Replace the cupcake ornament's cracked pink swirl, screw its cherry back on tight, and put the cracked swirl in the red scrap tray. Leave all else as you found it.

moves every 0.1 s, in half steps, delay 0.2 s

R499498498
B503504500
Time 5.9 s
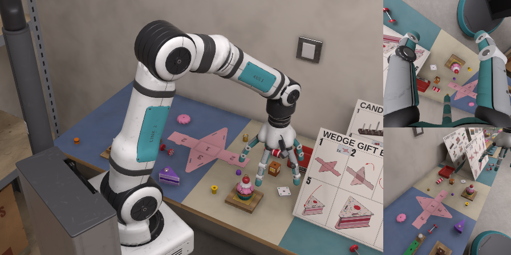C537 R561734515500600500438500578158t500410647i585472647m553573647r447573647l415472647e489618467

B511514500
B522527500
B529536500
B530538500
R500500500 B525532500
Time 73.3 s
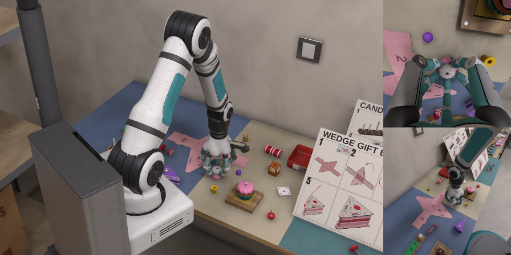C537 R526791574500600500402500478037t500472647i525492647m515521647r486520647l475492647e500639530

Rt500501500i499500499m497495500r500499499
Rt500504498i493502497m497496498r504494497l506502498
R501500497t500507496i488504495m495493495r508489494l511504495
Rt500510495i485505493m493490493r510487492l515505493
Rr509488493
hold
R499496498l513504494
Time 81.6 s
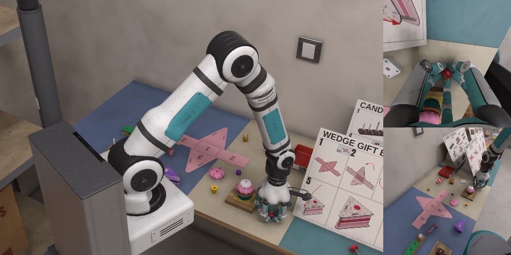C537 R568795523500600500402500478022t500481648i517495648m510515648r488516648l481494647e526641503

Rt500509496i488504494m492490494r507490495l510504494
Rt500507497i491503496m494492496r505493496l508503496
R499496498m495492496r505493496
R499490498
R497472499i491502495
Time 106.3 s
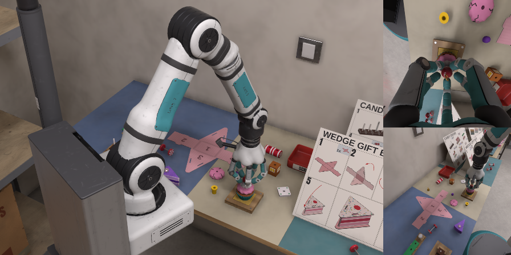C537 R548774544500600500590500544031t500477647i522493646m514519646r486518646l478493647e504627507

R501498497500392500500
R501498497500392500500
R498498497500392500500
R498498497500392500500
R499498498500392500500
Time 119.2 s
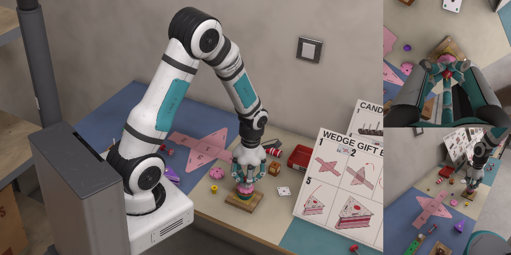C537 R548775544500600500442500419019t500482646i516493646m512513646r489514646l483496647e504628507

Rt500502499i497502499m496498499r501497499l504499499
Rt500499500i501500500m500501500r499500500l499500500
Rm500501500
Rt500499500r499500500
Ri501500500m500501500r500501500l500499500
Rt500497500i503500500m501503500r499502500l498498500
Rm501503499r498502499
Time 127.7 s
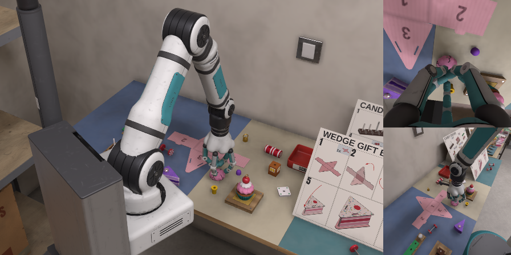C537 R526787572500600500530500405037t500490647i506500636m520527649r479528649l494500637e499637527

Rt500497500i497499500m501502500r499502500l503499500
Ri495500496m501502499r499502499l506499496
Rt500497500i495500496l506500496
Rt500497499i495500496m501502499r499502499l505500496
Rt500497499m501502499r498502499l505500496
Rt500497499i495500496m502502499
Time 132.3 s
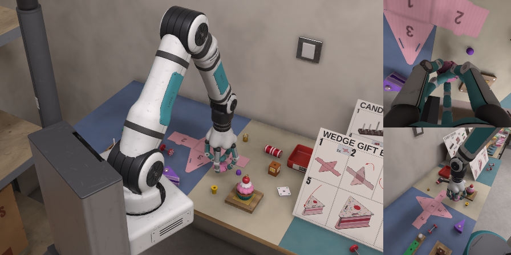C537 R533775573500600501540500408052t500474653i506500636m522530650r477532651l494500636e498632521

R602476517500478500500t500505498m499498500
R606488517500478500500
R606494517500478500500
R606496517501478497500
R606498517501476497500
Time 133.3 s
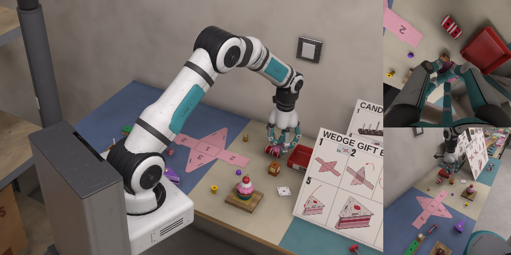C537 R586768583499600500573500431052t500474653i506500636m522530650r477532651l494500636e523653525

R595520514502482499500
R580538512502482499500
R554554507502484499500
R526556505501488497500
R509540499501494497500
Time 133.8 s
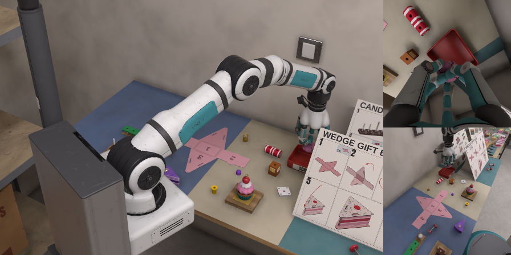C537 R611776587499600500585501447052t500474653i506500636m522530650r477532651l494500636e536678529

R502516499
hold
R499498498
hold
hold
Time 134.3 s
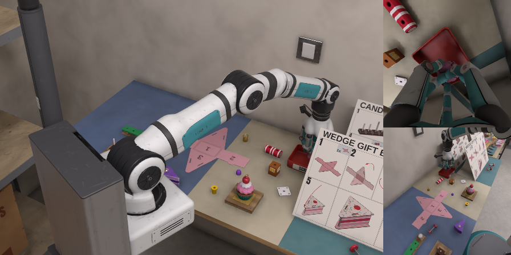C537 R613781588500600500586500449052t500474653i506500636m522530650r477532651l494500636e537682529

hold
R495512499
R491528501
R493540500
R497540499
R499532498
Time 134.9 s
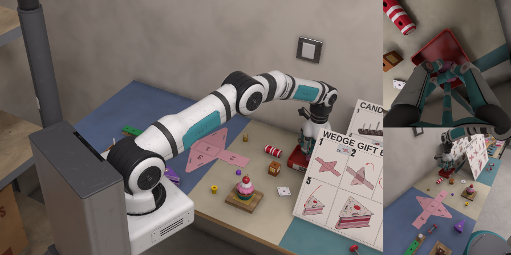C537 R612787588500600500586500449052t500474653i506500636m522530650r477532651l494500636e537685530

R499524498
hold
R498504497
hold
hold
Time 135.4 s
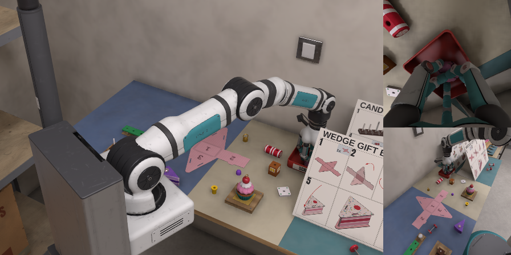C537 R612792588501600500586499449051t500475652i506500636m522529650r477531651l494500636e537689531

Rt500497499m502503500r498503500
hold
Rt500497500r498503500
Rt500496499m502503500r497503500
Rm501502499r499502499
Rt500496499m501502499r499502499
Rt500497499m501502499r499502499
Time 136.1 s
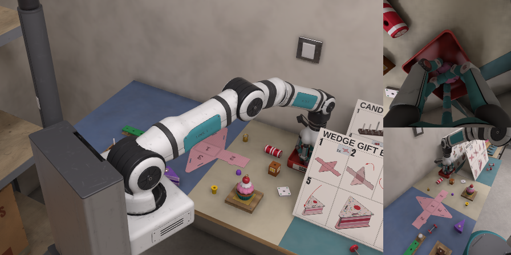C537 R612793588500600500586500449060t500470651i506500636m524533650r474535651l494500636e537689531

Rt500497499m502502499
Rt500497499m502502499r499502499
Rt500497499m502502499r499502499
Rt500497499m501502499r499502499
Rt500497499r499501499
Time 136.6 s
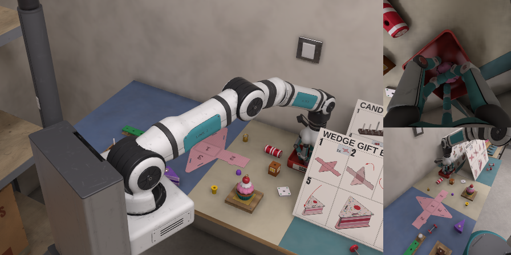C537 R612792588500600500586500449067t500465650i506500636m526535648r473537649l494500636e537689531

R499496498t500504498i515493508m492490499r509488498l485494507
R499480498t500502498i528489511m494492499r507490498l472489510
R501458497t500497498i529490509m498497499r503495498l470489509
R500436496t500492499i525492504m503504499r497504499l475492505
R497420495t500490500i516495501m505507500r495507500l484495502
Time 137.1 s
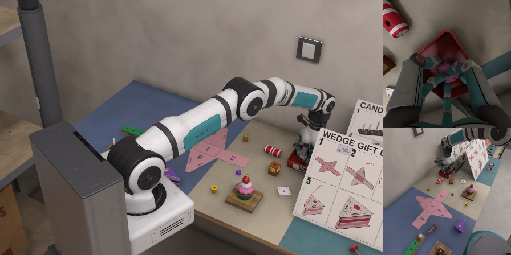C537 R612790588500600500586500449056t500465647i523492644m521530647r479530647l477493644e537686530

R493408493
R488404488i504499500
R481404484t500499500
R476412480
R477432481
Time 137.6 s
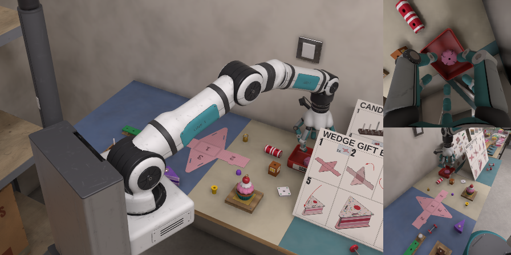C537 R610768587501600500586500449074t500455647i543486646m526536647r474536646l457486647e533668527

R483454484
R491478489
R497492495
hold
hold
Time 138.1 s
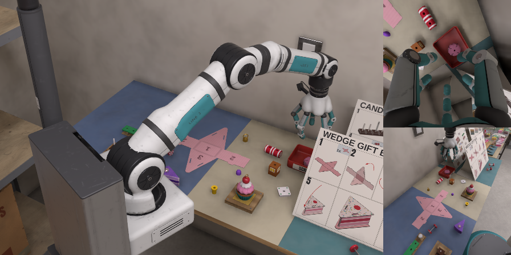C537 R606755583500600500586500449074t500455647i543486646m526536647r474536646l457486647e529659524

hold
hold
hold
hold
hold
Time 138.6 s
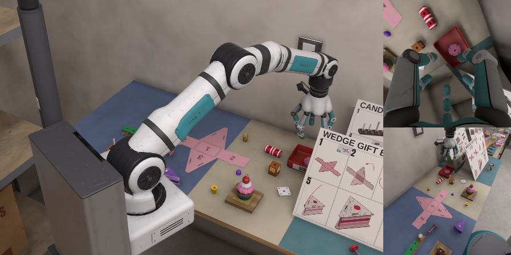C537 R606755584500600500586500449074t500455647i543486646m526536647r474536646l457486647e529659524

hold
hold
hold
hold
hold
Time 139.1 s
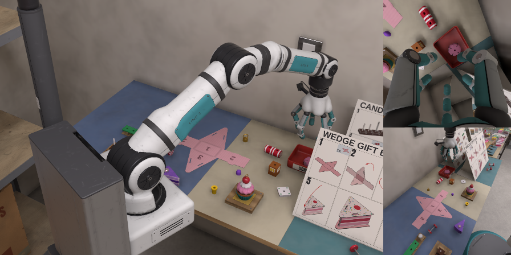C537 R606755584500600500586500449074t500455647i543486646m526536647r474536646l457486647e529659524

done
